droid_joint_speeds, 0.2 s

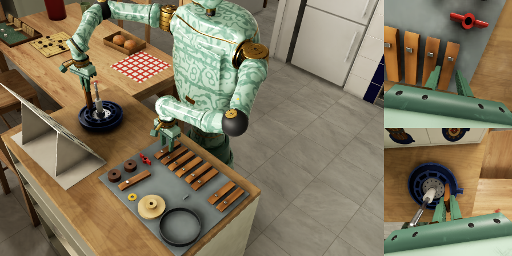R joints 102 57 -102 99 123 -100 58, 481 -321 153, 0 -1 -100, 25 -97 1, 11. L joints 82 32 -101 114 -136 94 57, 379 103 37, 0 0 -100, 1 -100 0, 37. Torso joints 379. Base. Camera 1035 870 1033, -54 -52 -66, -71 70 4

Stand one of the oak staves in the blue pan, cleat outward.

[-0.06, -0.02, 0.00, -0.03, -0.06, 0.06, -0.04, 1.00, -0.04, 0.00, -0.02, -0.04, -0.02, -0.04, -0.01, 0.67, 0.000, 0.000, 0.000, 0.00]
